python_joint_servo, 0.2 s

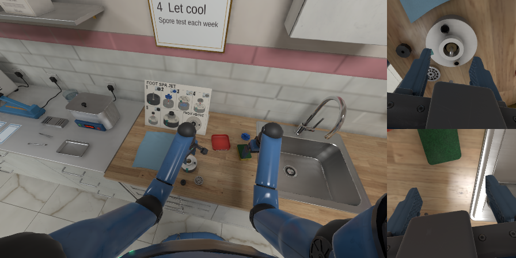R joints 16 12 102 2 -110 -16, 499 -331 114, 8 1 -100, 0 -100 -1, 94. L joints -26 20 88 0 -109 74, 506 9 100, 0 -1 -100, 74 -67 0, 58. Torso joints 830. Base. Camera 106 -3 840, 62 -2 -78, -4 -100 0
right.servo_j([0.286, 0.214, 1.787, 0.036, -1.922, -0.272])
right.gripper.move(0.094)
left.servo_j([-0.450, 0.355, 1.541, 0.006, -1.896, 1.286])
left.gripper.move(0.058)
torso.move(0.830)
base.move(0.000, 0.000, 0.000)

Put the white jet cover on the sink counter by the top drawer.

right.servo_j([0.285, 0.215, 1.785, 0.036, -1.922, -0.271])
left.servo_j([-0.451, 0.352, 1.532, 0.004, -1.884, 1.289])
